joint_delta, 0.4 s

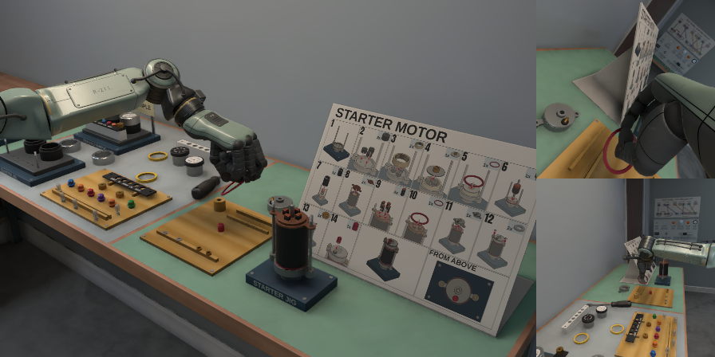R joints -45 16 78 -47 -74 71, 601 301 99, 23 -9 -97, 91 -35 24, 0, tips 22 47 130, 25 63 132, 8 54 78, -14 51 69. Torso joints 829. Base. Camera 764 -689 580, -10 90 -42, 99 11 -1

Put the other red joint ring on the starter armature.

R503498508503502490500t501505497i501495497m500499501r500500500 B500500500
